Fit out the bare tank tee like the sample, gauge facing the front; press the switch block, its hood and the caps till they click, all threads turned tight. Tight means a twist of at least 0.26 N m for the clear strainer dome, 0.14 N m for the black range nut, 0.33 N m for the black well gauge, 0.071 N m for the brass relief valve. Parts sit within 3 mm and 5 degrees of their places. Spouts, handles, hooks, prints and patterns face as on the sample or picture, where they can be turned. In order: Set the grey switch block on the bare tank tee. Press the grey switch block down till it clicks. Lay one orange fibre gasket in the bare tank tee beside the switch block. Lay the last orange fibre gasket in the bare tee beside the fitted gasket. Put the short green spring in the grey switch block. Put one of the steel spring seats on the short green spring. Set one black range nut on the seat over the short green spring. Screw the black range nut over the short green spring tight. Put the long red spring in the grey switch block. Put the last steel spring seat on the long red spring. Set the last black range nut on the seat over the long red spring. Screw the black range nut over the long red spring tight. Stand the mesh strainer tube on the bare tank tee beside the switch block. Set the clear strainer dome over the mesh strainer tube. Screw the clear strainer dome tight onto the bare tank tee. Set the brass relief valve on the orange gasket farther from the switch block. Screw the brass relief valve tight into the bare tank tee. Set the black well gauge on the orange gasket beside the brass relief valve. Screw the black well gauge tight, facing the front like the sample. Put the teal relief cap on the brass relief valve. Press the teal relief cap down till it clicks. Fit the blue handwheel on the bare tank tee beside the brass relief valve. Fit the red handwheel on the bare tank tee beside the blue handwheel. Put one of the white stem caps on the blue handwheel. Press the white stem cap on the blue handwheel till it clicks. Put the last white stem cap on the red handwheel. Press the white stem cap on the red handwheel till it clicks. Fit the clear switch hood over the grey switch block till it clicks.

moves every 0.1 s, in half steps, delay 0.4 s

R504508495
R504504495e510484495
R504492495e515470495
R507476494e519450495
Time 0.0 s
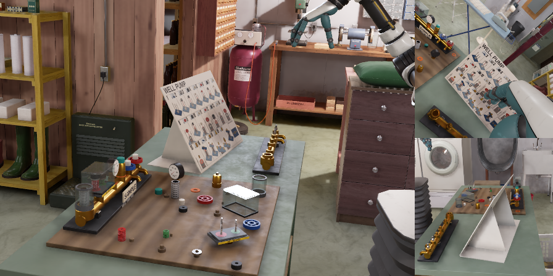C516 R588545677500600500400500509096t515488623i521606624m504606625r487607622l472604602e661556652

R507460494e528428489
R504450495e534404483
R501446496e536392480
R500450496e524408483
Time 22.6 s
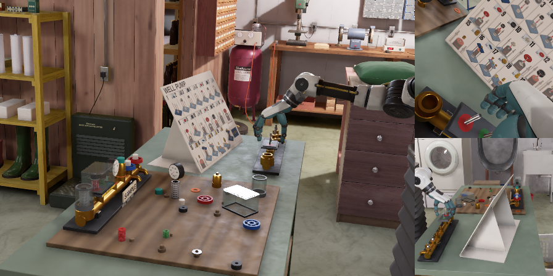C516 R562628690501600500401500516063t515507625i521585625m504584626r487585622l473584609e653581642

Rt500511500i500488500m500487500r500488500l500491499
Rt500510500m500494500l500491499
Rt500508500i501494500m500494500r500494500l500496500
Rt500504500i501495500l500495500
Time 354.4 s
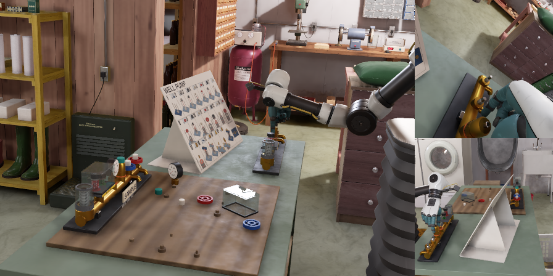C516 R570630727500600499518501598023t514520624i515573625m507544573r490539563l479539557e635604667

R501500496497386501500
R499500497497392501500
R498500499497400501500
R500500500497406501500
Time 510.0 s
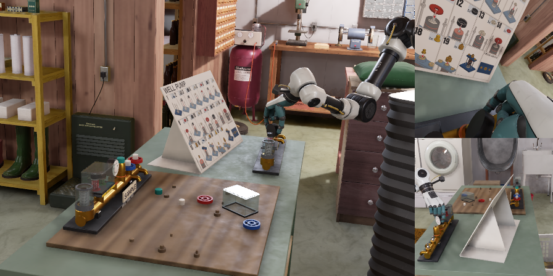C516 R567625711499600503440497580029t514518624i513579626m506546563r490543556l478541551e649605719

R497508492501388498500m500500505r500500504
R497508490500390500500m500499505r500501503l500500503
R498508489501392498500r500500502l500500502
R498506489501394498500r500500502
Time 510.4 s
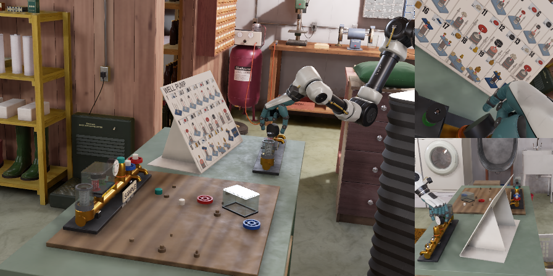C516 R567625712498600503406497533037t515511624i515583626m506544568r490541560l478540554e654611730

R499506491499394497500m500500501
R499508491500394496500r500499501l501500501
R498508493500398496500
R497506492500400496500
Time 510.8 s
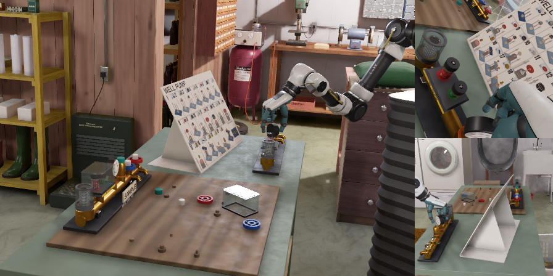C516 R567626711497600502409499458035t515512624i515582626m506543574r490541564l478540558e651611753

R495506496500402496500
R496504499501402496500
R496504499501398498500
R500504496501394498500
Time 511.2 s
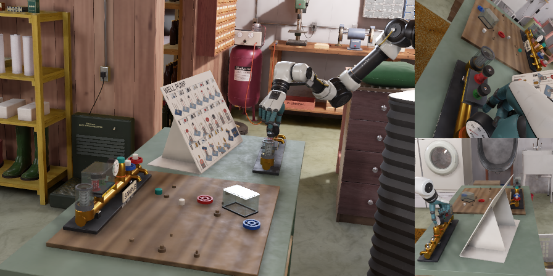C516 R567626711498600501460500408035t515512624i515582626m506544574r490540566l479539559e640600770

R501504492500406496500
R504504491501444496500
R502504494501478498500
hold
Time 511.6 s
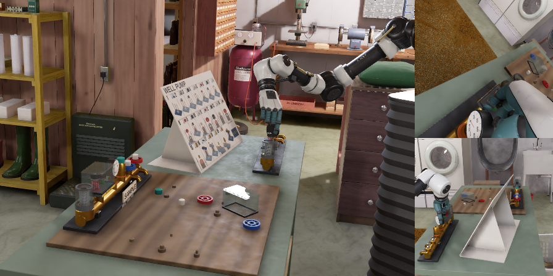C516 R567625712499600501518501402035t515512624i515582626m506544574r490540566l479539559e630593762

hold
hold
hold
Rt500505501i500495500
